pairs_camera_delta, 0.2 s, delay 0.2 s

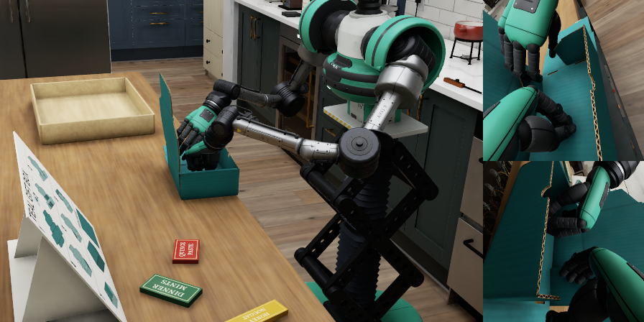R -157 -26 1745, -58 77 27, -13 24 -96, 53, tips 15 13 124, 21 80 126, 4 80 125, -12 83 122, -28 85 109. L -92 49 1652, -1 93 38, 62 30 -73, 0, tips 16 -48 123, 24 -47 124, 7 -50 124, -10 -43 57, -21 -41 52. Base. Camera 1552, 2 -92 -39

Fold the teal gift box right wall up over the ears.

R: position x=+26 y=-52 z=+10 rotation rx=-6.9 ry=+7.1 rz=-12.6 grip=+43 thumb thumb_x=+0 thumb_y=-25 thumb_z=-2 index index_x=+0 index_y=+25 index_z=-2 middle middle_x=+0 middle_y=+27 middle_z=-1 ring ring_x=+0 ring_y=+22 ring_z=+0 little little_x=+0 little_y=+20 little_z=-8 | L: position x=+3 y=+10 z=+3 rotation rx=-0.4 ry=+0.4 rz=-0.7 thumb thumb_x=+3 thumb_y=-23 thumb_z=-12 index index_x=-4 index_y=+10 index_z=-5 middle middle_x=-3 middle_y=+12 middle_z=-7 ring ring_x=+0 ring_y=+0 ring_z=+0 little little_x=+0 little_y=+0 little_z=+0 | base forward=+0 left=+0 turn_left=+0.0
